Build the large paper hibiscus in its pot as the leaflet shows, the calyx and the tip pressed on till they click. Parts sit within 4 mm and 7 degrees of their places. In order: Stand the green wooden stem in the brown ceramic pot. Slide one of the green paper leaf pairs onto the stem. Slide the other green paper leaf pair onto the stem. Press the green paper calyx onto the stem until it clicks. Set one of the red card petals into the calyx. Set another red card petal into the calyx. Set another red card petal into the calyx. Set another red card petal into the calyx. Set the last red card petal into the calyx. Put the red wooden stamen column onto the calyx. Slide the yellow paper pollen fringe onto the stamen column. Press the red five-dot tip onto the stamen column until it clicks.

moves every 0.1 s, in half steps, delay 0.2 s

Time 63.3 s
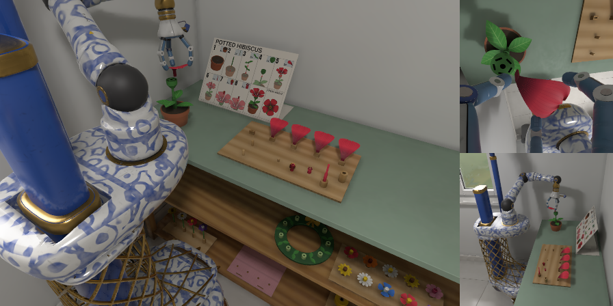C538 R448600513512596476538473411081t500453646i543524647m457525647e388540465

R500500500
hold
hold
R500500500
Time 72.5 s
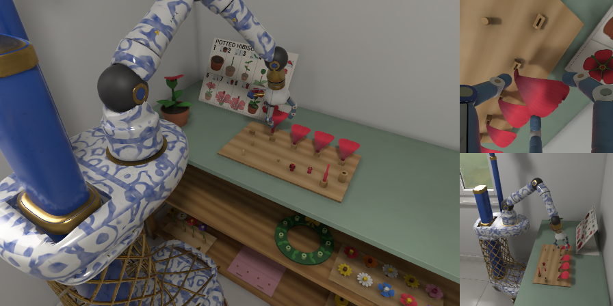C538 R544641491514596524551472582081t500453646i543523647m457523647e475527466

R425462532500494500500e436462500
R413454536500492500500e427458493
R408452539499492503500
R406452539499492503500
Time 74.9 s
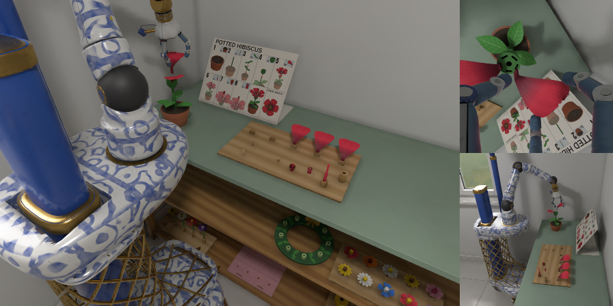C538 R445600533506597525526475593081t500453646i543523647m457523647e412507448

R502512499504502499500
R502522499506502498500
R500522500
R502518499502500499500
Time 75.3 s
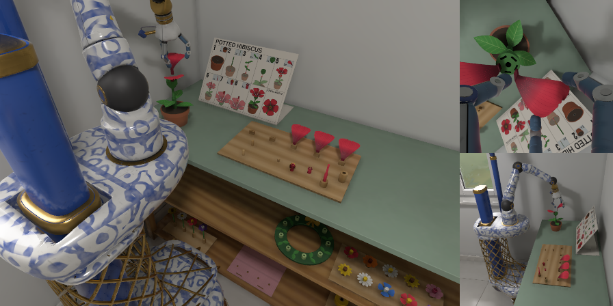C538 R445602533506596526527473592081t500453646i543523647m457523647e412507448

R502516499
R500514500
R499518498
R499518496
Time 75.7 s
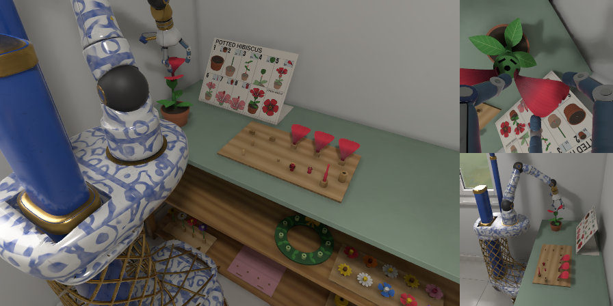C538 R446606533507596528527472592081t500453646i543523647m457523647e412508449

R499510498
hold
R500500500
hold
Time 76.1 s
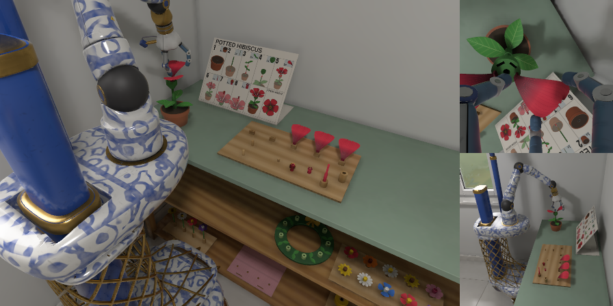C538 R445609532507596528527472592081t500453646i543523647m457523647e412508451

hold
Rt500499500i498500500m502501500
Rt500496500i501502500m499502500
Rt500494500i502503500m498503500
Ri502503499
Rm498502499
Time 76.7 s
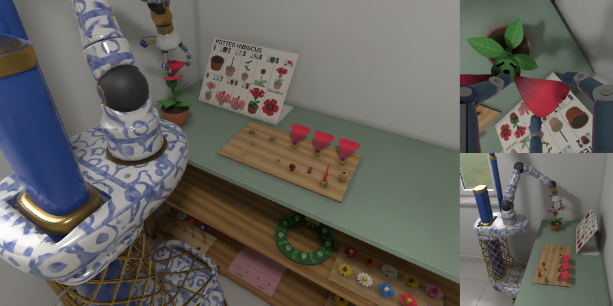C538 R445609532507596528527472592085t500450646i544525647m456525647e412508451

R500498500i501501500m499501500
R500490500
R502480499
R502468499
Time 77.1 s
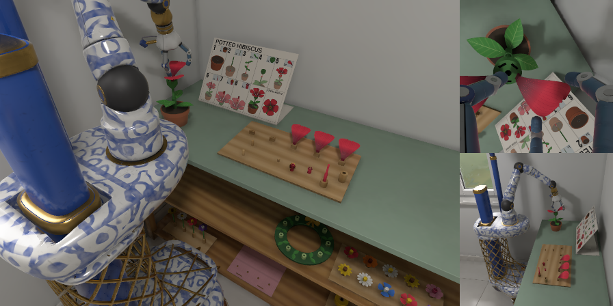C538 R445608532507596528527472592090t500447646i546527647m454527647e412508450

R500462500e497492482
R497464499e496494484
R500470500e500494489
R503484501e500496494
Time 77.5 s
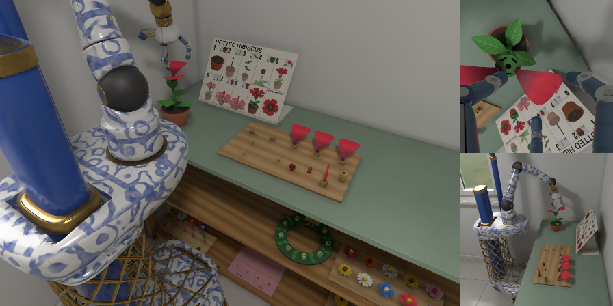C538 R445602532507596528527471592090t500447646i546527647m454527647e412507448

Re499498498
R500500500
hold
R504498499
R518498491
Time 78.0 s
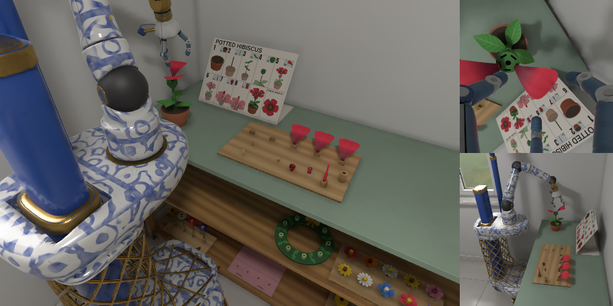C538 R445599532507596528527472592090t500447646i546527647m454527647e412506446

R539496479500502500500
R563494468501504502500
R581494459501504502500e536484489
R592504455500504500500
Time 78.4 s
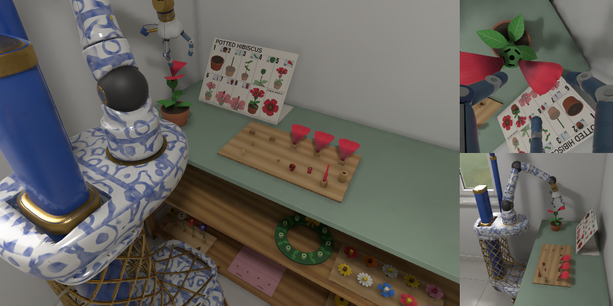C538 R452598529507596528527471592090t500447646i546527647m454527647e417503445

R595514452499506498500
R597524451497506499500
R597530451498506501500
R598532453500506500500e544504522
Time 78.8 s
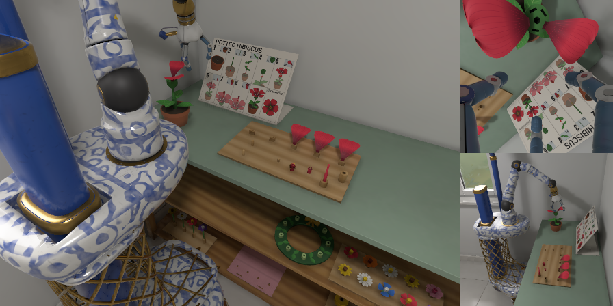C538 R472600519508596528531471591090t500447646i546527647m454527647e426501444

R597530451e543508524
R595530452499504498500
R597530451500506500500
R597530451500506500500
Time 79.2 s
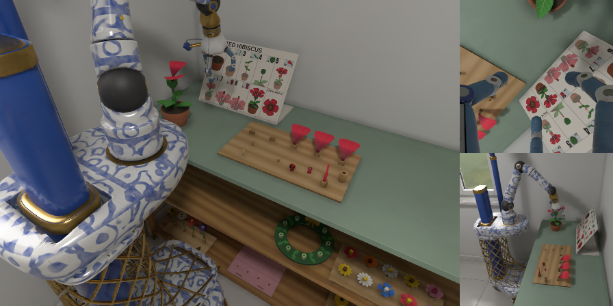C538 R494607508508596527534472590090t500447646i546527647m454527647e437503450

R598530453499506498500
R598532453499506498500e562528528
R595532452500506500500e565532527
R597530451500506500500e570532521
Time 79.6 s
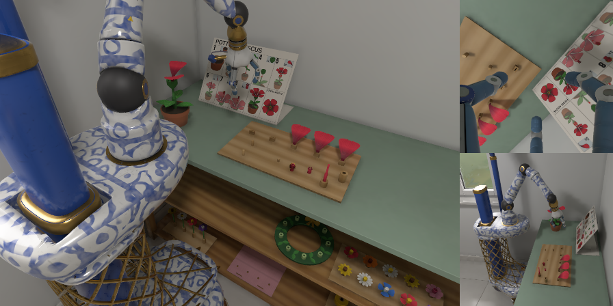C538 R516614498509596526538472588090t500447646i546527647m454527647e451507455

R597530451e574534515
R595530452499506498500e574538509
R595530452499506498500e574542504
R597530451501506497500e577546499
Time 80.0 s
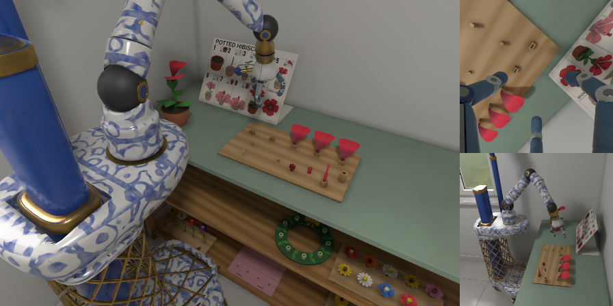C538 R538621487509596525541473587090t500447646i546527647m454527647e468516459

R598532453501506497500e577550495
R598532453499506498500e578554490
R597530451e577556484
R597530451501504497500e575562478
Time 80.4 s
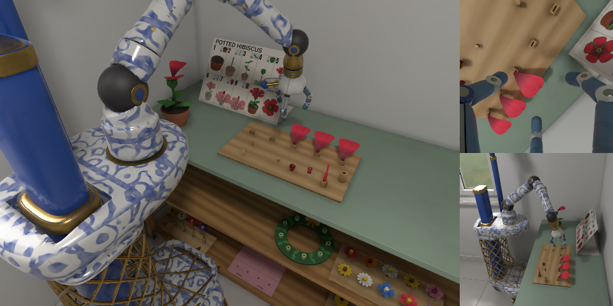C538 R557628477510596525545473585090t500447646i546527647m454527647e481524459

R598530453501506497500
R598530453501506497500
R598530453501506497500
R589528458501506497500
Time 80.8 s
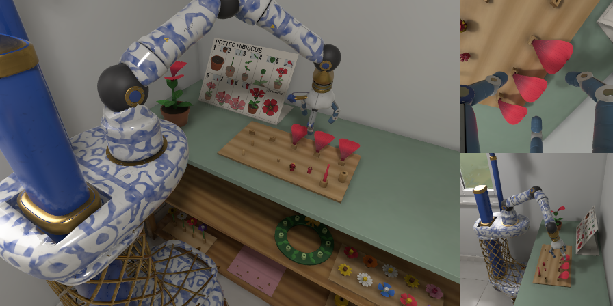C538 R581636465511596524548474584090t500447646i546527647m454527647e503542451

R579524464499506498500
R560518471
R540512481501502497500
R521504492
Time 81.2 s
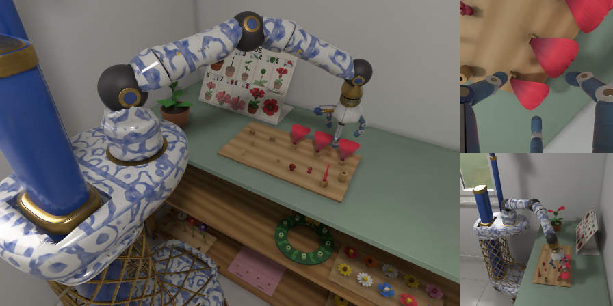C538 R598641457511597523551474582090t500447646i546527647m454527647e513556442

hold
hold
hold
hold
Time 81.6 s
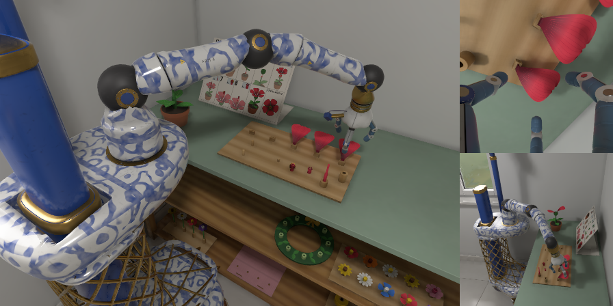C538 R603643454512596523551474582090t500447646i546527647m454527647e517562437

hold
R497520497
R493540494
R495540493
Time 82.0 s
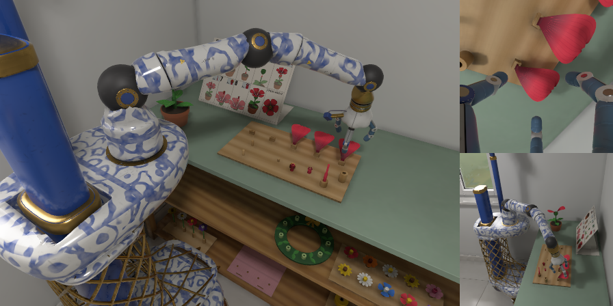C538 R603645454513596523551473582090t500447646i546527647m454527647e517562437

R495530493
R499518496
R501508504
R505504509
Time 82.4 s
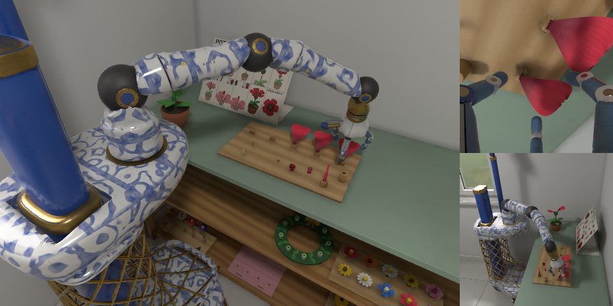C538 R602652453513596524551473582090t500447646i546527647m454527647e517565437

R505502509t500503500i498498500m502499500
R505500507t500505500i496497500m504497500
R504498505t500505500
R501498504t500501500i499500500m500499500
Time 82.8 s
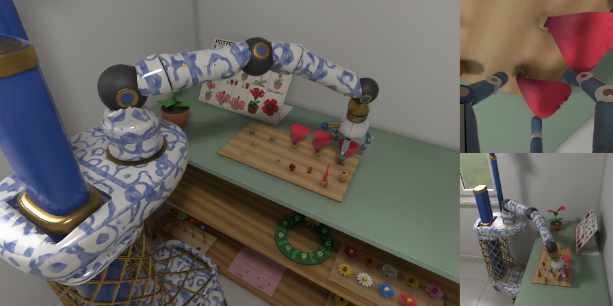C538 R603652454513596523551474582086t500450646i544525647m456526647e518568437

R501500502t500501500i497499500m502499500
R501500502
Rt500502500i496499500m504499500
hold
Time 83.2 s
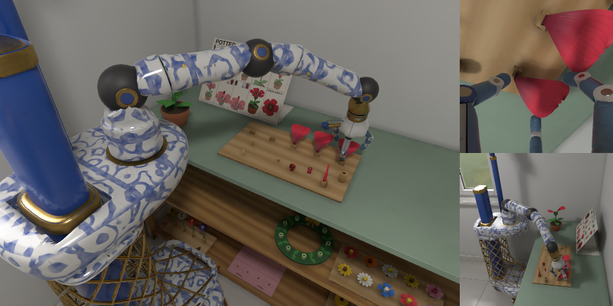C538 R604652455513596523551473582082t500452646i543524647m456524647e518568437

hold
R499498498
R499496498
R499494498
R499492498
R499490498
